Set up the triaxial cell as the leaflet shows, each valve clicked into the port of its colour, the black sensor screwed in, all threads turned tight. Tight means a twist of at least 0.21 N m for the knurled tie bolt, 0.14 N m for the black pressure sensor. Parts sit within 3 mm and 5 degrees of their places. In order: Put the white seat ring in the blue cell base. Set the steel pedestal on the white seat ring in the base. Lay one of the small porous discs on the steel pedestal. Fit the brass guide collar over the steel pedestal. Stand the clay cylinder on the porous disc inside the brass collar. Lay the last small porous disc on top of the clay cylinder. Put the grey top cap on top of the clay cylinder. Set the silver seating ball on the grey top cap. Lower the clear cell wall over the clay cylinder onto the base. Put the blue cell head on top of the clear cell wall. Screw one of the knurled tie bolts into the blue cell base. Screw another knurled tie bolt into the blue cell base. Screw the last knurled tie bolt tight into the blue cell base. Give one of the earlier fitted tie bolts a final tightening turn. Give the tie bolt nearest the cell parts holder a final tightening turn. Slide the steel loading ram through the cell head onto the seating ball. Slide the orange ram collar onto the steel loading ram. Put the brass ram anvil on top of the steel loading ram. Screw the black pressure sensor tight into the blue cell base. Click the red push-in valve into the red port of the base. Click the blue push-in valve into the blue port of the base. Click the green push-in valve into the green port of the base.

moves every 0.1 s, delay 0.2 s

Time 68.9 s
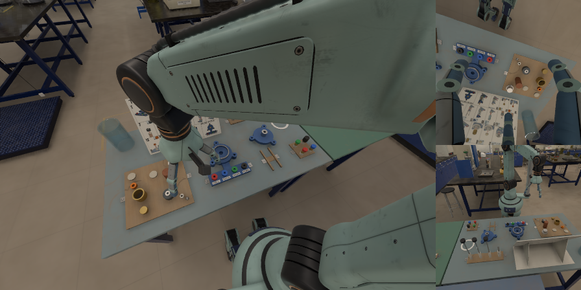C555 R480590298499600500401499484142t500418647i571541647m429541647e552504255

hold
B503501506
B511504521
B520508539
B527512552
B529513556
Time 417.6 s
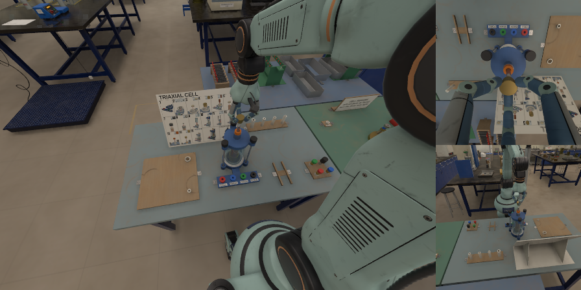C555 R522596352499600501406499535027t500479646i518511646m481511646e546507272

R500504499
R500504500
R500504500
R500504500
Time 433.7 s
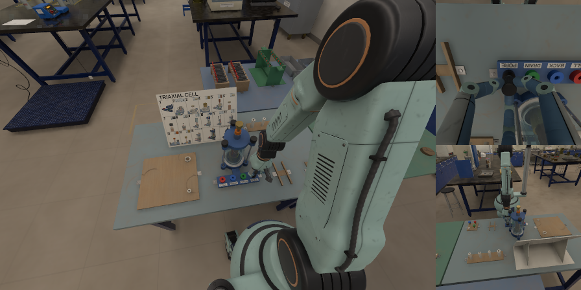C555 R547664328499600500415499553020t500483646i517508646m485511646e549519298

R501500501499553500500
R501500501499554500500
R501500502500554500500
R501500502500554499500
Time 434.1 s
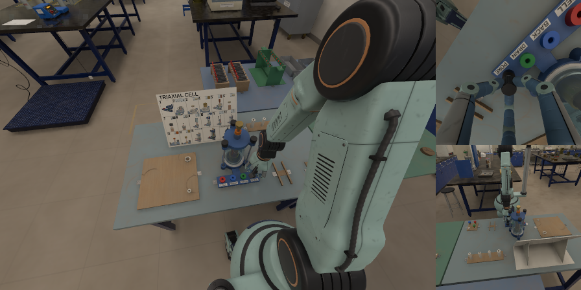C555 R547664328499600500478500598020t500483646i517508646m485510646e549519298

R501500501500554500500i478493488m516488490
R501500501500554500500
R501500501500542500500
R501500501500519500500
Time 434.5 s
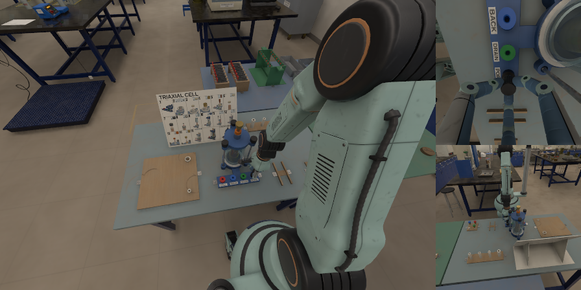C555 R547664328499600501557500582020t500482646i517507646m485509646e549519298

R502500501500505500500t500514493i478494489
hold
hold
R500500500500500500500
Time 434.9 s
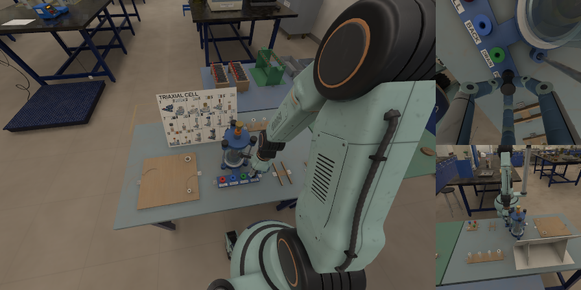C555 R547664328499600501570500571020t500482646i516507646m484509646e549519298

hold
R501500500
hold
R500500500
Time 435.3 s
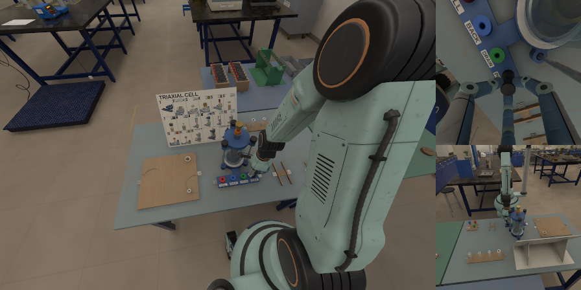C555 R547664328499600501570500571020t500482646i516508646m484509646e549519298

hold
hold
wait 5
R501500500500497500500t500512495i484494492m514491493
R502500501500490500500t500504498i493498497m505496497
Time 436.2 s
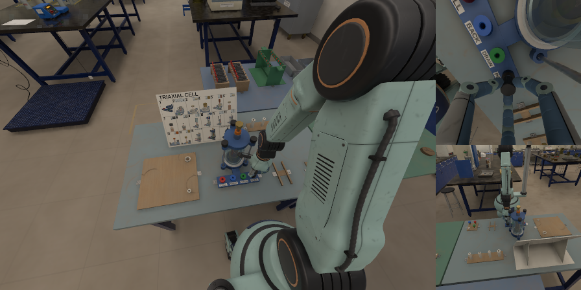C555 R547664328499600501570500571020t500482646i515508646m484509646e549519298

R502500501501471500500t500499500i501500500m499501500
R501500500501451500500t500498500i503502500m498502500
R501500500501442500500t500497500i503502500m498503500
R501500500500441500500m498502500
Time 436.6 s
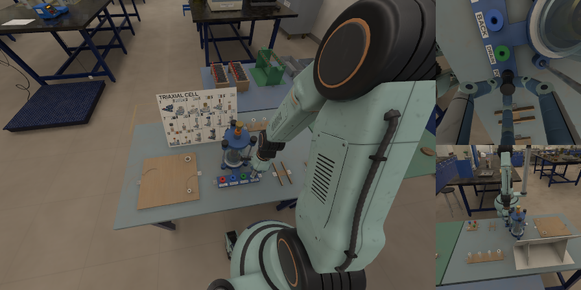C555 R547664328499600501535499594024t500479646i517509646m482509646e549519298

R500500500500442500500
R500500500500441500500t500501500
R500500499501441500500
R500500499501442500500
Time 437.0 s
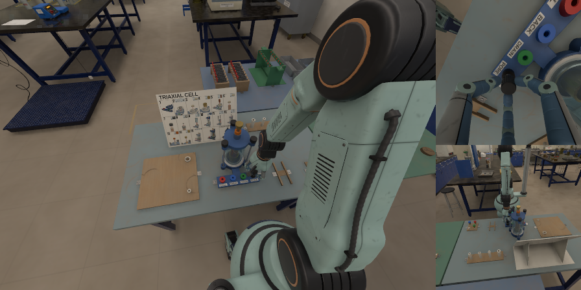C555 R547664328499600501449499586029t500477646i519510646m480511646e549519298

R500500500500442500500
R500500501500442500500
R500500500500441500500t500499500i501501500
R500500500501441500500
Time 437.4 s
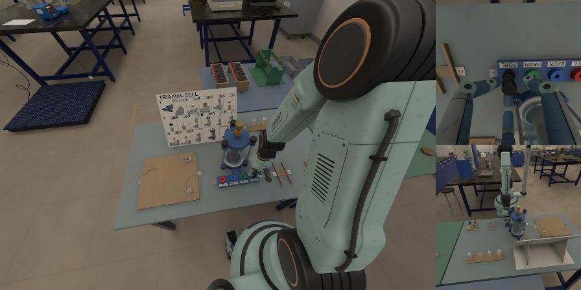C555 R547664328499600501401499516028t500478646i519510646m480511646e549519298

R500500500501441500500
R500500500500442500500t500499500m499501500
R500500500500442500500t500499500
R500500500500446500500i500501500
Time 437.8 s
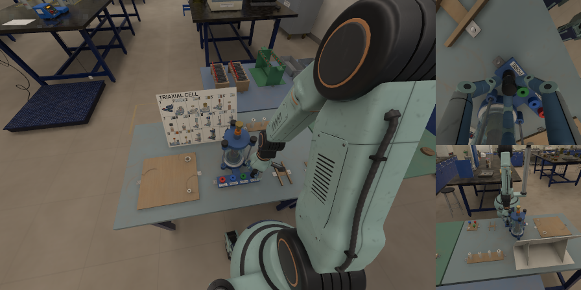C555 R547664328499600500426500433030t500477646i520511646m480511646e549519298

R500500500500466500500t500499500
R500500500500488500500
hold
hold
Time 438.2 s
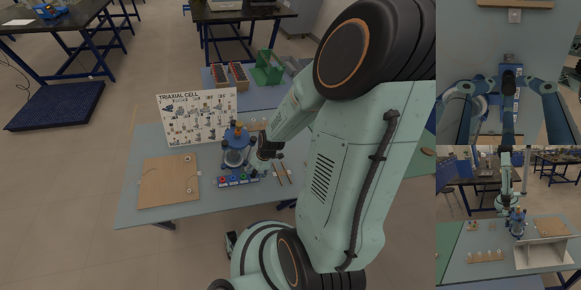C555 R547664328500600500469500405031t500476646i520512646m479512646e549519298

Rt500504500i496498500m504498500
hold
Rt500504500i496497500
Rt500504500i496497500m500501500
Rt500504500i500499500m499501500
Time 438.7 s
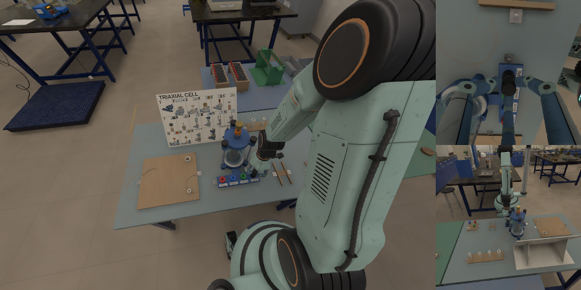C555 R547664328500600500469500405025t500480646i517510647m481510647e549519298

Rt500501500i499499500m501500500
Rt500505498i492495496m508495497
Rt500510495i484491492m516491493
R500500500500504500500t500512494i482490490m517490491
R500500500500522500500t500509495i486493492m513493493
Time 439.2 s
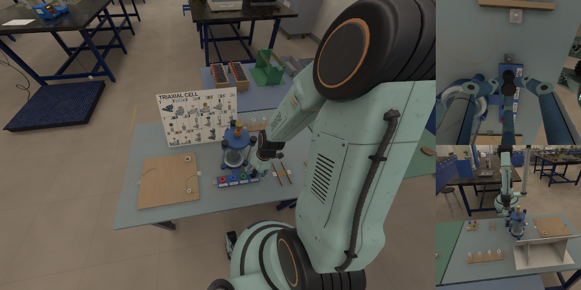C555 R547664328500600500469500405021t500482646i516509647m483510646e549519298

R500500499500542500500
R500500499500551500500t500509496
R500499500500553500500i485493492m513492493
R500499500500554500500t500511495i483492491m515491492
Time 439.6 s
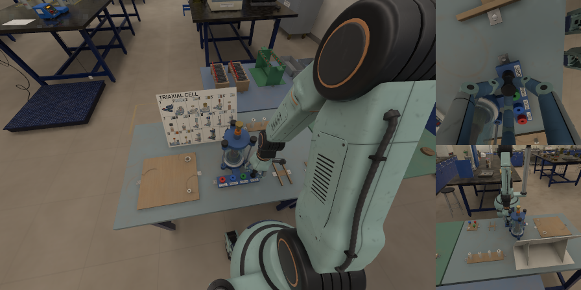C555 R547664328499600500426500433021t500482646i516508646m483510646e549519298

R500500500500553500500t500513494i481491490m517490491
R500500500499553500500t500514493i481491489m518490490
R499499500499553500500
R499499500500554500500i480491489
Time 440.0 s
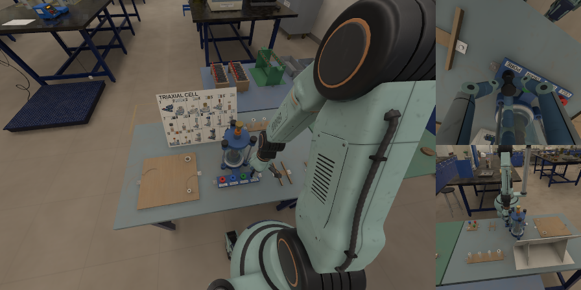C555 R547664328499600501400499506020t500483646i516508646m483510646e549519298

R499500500500553500500
R499500500499554500500
R500499501499554500500
R500499501500553500500
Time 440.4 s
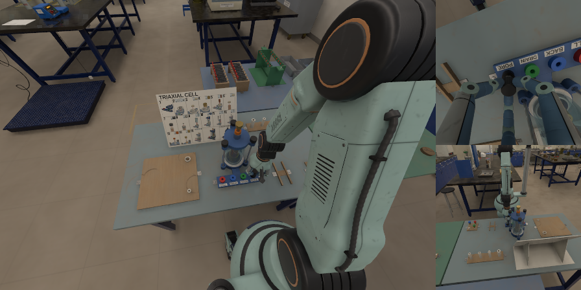C555 R547664328499600501436499577020t500483646i516508646m483510646e548519298

R500500501500552500500
R500500501500553500500
R500499501499554500500
R500500501499553500500i480492489m517489491
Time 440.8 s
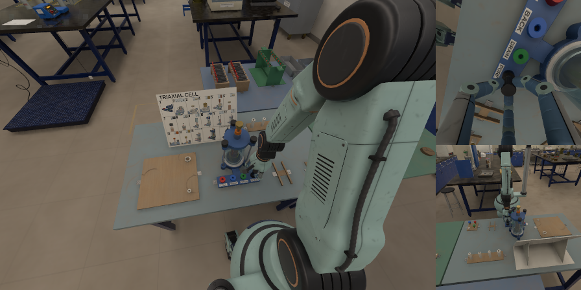C555 R546664328499600501511499599020t500483646i516508646m484510646e548519298

R500500501500549500500
R500499501500530500500
R500500500500511500500
R501500500t500511495i483493491m515491492
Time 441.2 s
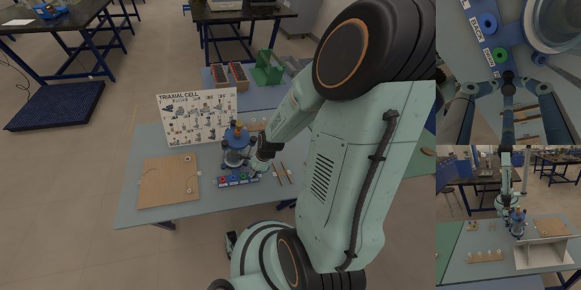C555 R546664328499600501569500572020t500483646i515508646m483510646e548519298

Rt500513494i481492490m517490491
Rt500508496i488495494m511494495
R500500500500497500500t500503499i496498499m504498499
R500500500500490500500t500499500i501501500m499501500
R501500500500473500500t500497500i503502500m497502500
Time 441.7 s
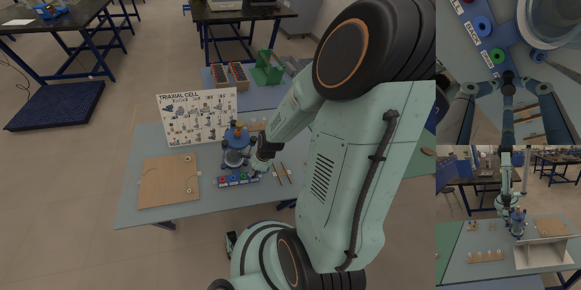C555 R546664328499600501570500571021t500482646i516508646m483509646e548519298

R501500500500456500500t500497500m497502500
R500499500500449500500i502501500
R500499500500448500500m500501500
R500500499500447500500t500499500i502501500
